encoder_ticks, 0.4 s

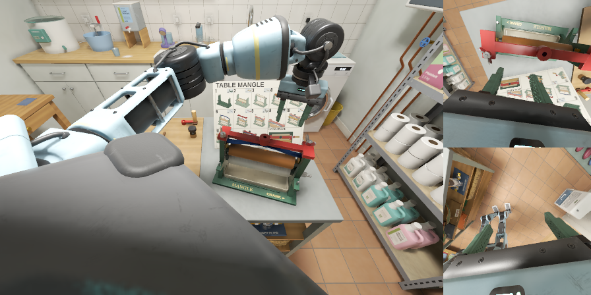R joints 14 116 21 131 121 -85 45, 307 -344 328, -1 0 -100, 0 -100 0, 110. L joints 112 31 -81 77 -89 102 -112, 565 198 274, 0 0 -100, -37 93 1, 56. Torso joints 474. Base. Head 45 46. Camera 125 57 576, 50 49 -72, 70 -71 0
2207,3369,2287,3541,3425,1080,2565,110,3318,2395,1122,2923,1038,3205,776,56,474,0,0,2048,2555,2569

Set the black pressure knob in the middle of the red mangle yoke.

2207,3370,2287,3541,3425,1080,2566,110,3295,2553,1130,3012,1031,3199,790,56,474,0,0,2048,2553,2570
